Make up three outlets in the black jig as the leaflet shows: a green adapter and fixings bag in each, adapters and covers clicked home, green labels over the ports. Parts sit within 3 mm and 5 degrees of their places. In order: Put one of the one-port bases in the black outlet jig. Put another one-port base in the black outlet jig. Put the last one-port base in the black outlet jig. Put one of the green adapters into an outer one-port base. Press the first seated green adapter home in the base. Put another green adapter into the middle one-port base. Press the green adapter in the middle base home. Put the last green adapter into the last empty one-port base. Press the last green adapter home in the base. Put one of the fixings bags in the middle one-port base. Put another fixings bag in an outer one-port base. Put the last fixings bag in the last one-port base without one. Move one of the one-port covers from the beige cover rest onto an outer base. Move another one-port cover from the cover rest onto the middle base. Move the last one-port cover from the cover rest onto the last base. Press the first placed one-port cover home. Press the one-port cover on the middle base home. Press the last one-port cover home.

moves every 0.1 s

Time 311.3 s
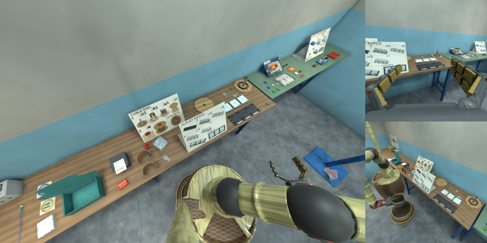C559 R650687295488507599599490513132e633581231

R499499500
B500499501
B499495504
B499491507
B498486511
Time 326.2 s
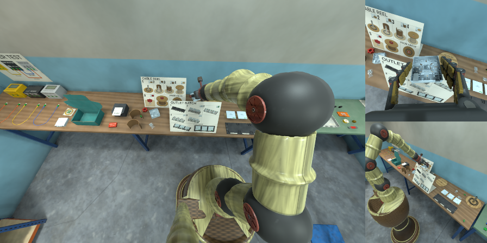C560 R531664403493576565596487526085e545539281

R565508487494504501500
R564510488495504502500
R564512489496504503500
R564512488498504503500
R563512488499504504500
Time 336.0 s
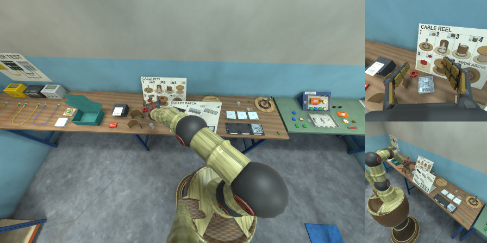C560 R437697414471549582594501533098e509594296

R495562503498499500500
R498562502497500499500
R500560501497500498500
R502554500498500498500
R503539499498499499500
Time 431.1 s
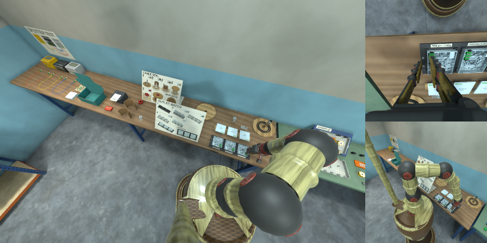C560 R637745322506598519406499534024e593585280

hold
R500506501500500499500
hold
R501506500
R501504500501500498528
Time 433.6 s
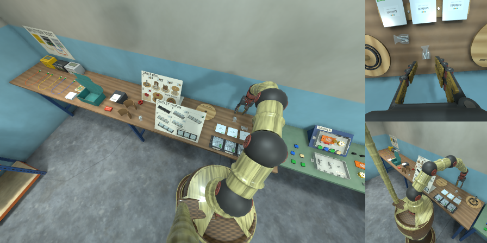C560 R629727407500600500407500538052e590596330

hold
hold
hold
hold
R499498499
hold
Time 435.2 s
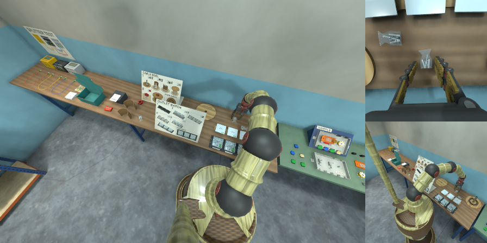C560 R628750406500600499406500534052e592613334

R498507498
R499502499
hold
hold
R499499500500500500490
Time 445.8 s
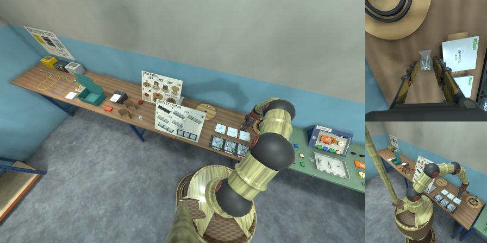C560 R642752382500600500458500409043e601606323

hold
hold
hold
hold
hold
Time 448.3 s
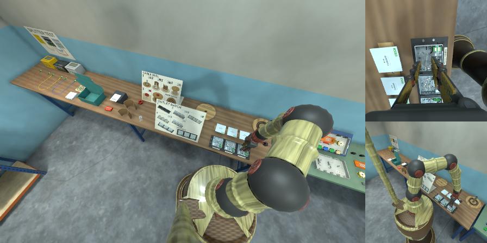C560 R625743331500600500465500406030e594579297

hold
R499502501504500499500
R499504502508499497500
R499506500506499497500
R499506498
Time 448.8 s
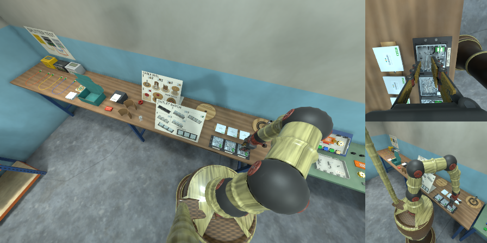C560 R625745332503600507466508406030e594580296

R499505499501500500500
hold
hold
hold
hold
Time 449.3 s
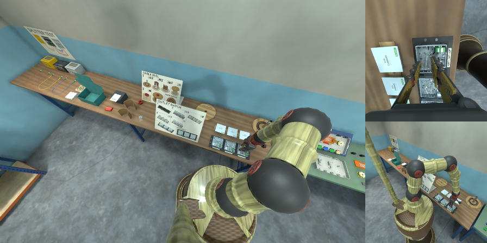C560 R625747331503600508466508406030e594582295

hold
R499498499500500500511
hold
hold
hold
hold
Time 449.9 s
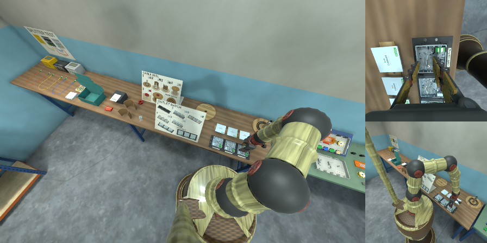C560 R625746331503600508466508406042e594582296

hold
R499497499
R499493499
R499488499
R499484499
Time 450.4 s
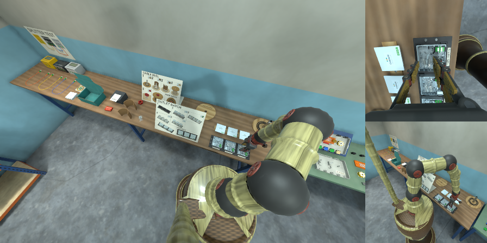C560 R625743331503600508466508406042e593580295

R499486498
hold
R499498499
hold
hold
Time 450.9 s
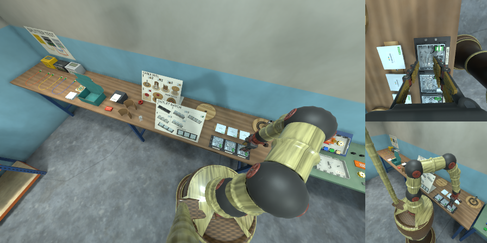C560 R625741331503600508466508406042e592577294

R499486499500500500511
R499475499
R499472499
R498478498
R499487500
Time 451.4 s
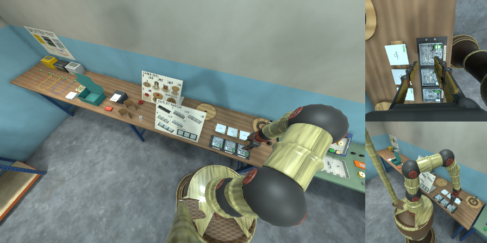C560 R626731332503600508466509406051e589570290

R500495500500500500500
R499499499
hold
hold
hold
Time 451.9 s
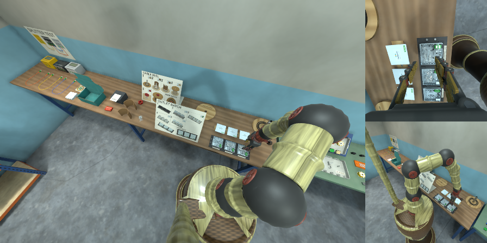C560 R625731331503600508466508406053e588570290

hold
hold
B501505500
B503515500
B504526500
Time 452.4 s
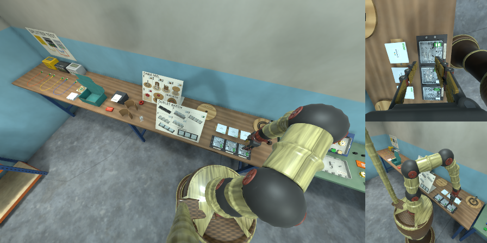C560 R624731332503600508466508406053e587570290

B506537500
B508546500
B510554500
B511560500
B511564499
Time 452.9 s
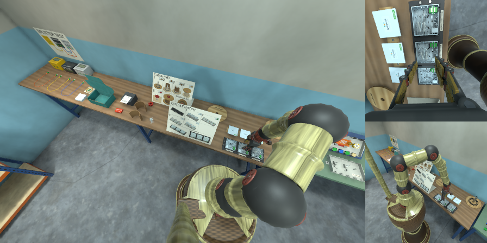C560 R625731332503600508466508406053e591569289

B511566499
B512566500
B511564500
B510561500
B510556500
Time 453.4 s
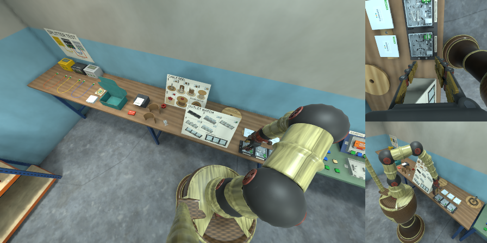C560 R626730331503600508466508406053e592570289

B509549500
B507540500
B505529500
B503518500
B501508500
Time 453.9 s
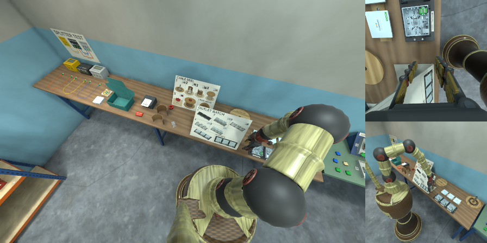C560 R627730331504600508466508406053e591569289

hold
hold
hold
hold
hold
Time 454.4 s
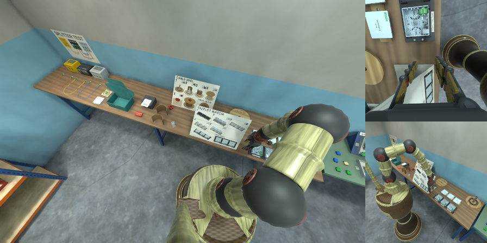C560 R625731332503600508466508406053e588570290

R495478499
R492458500500501500500
R481448501500503500500
R466452502500505500500
R453464504499508501500
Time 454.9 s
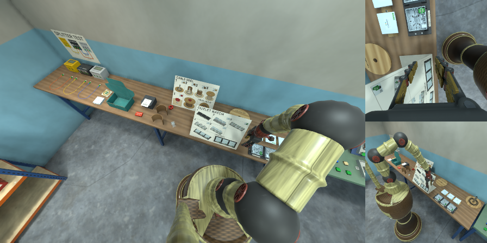C560 R615710333505600508460509409053e576556282

R443478506499509501500
R439490508499510501500
R438497508499510502500
R438501510499510502500
R438502512499510502500
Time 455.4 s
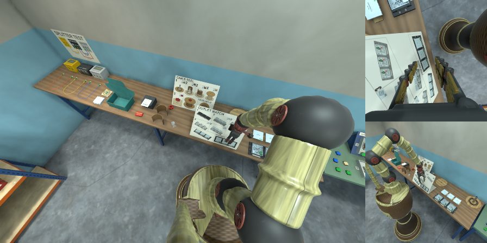C560 R584707338506600505444507417053e561551280

R438501515500510502500
R439501517500510503500
R439501519500510503500
R440501520500511503500
R441501522500511503500
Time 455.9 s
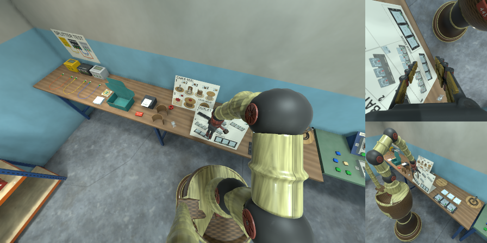C560 R555708346505600503430506429053e550552286

R442501524500510503500
R443502525500510502500
R444502526500510502500
R445501528500510503500
R446500530500510503500
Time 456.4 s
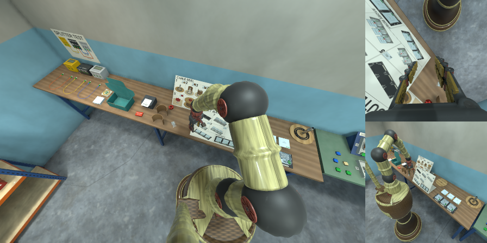C560 R522710362504600501417504445053e537557297

R447501532500510503500
R448501534500510503500
R449501536500510502500
R451501538500510502500
R452505538500510502500
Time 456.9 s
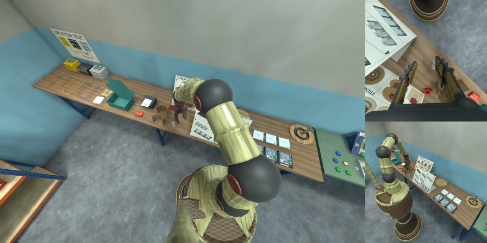C560 R496712381503600499408502461053e524567310

R455511537501509502500
R461520532501508502500
R470526525501506502500
R482528514501504502500
R492525506
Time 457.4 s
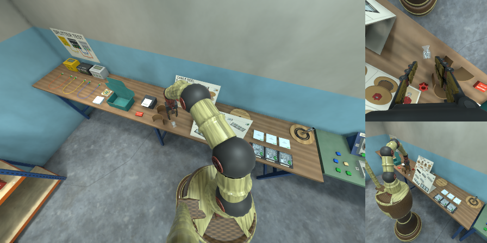C560 R480724394501600499404501472053e514584322

R498514501
R500503499
hold
hold
R501507499
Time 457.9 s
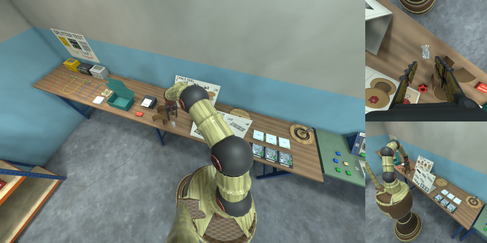C560 R479727395500600500404500472053e512586324

R501517498500498501500
R502528497500497501500
R502533497501497500500
R502534497501498500500
R501531497
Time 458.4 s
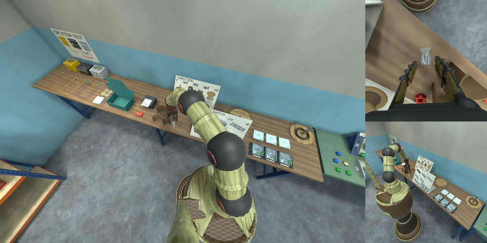C560 R479744394500600500405500468053e511596328

R501525498
R501518499
R500510500
R501507498
hold
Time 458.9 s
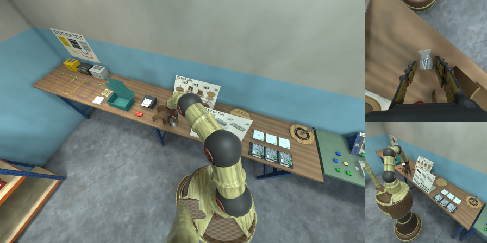C560 R479752394500600500405500468053e509603330

hold
R501500498500499500490
R501498498500499500490
R501498498500500500490
hold
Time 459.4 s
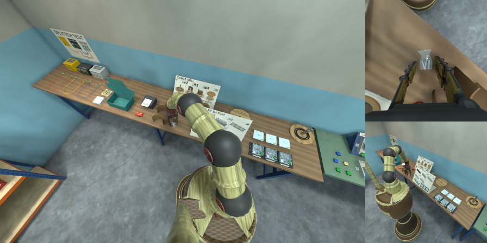C560 R479752394500600500405500467051e509603330

Re502509497
R501498499500500500480
hold
R501498499
hold
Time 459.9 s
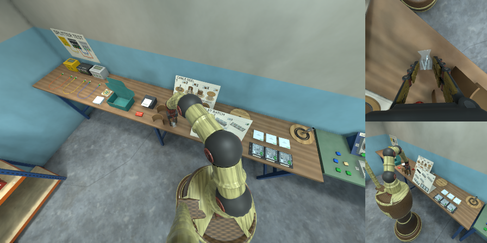C560 R479752394500600500405500467040e510604330

hold
hold
R501495499
R502481498
R503463498
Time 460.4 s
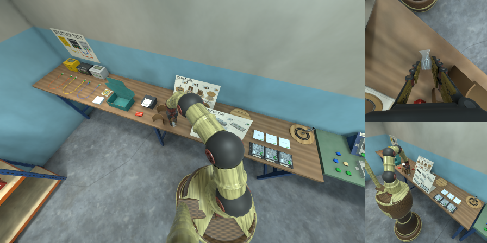C560 R480747393500600500405500467031e510601328

R505447498e508469488
R509438496500499500500e511466483
R514435494500498500497
R519437493499497500500
R526440491499496500500
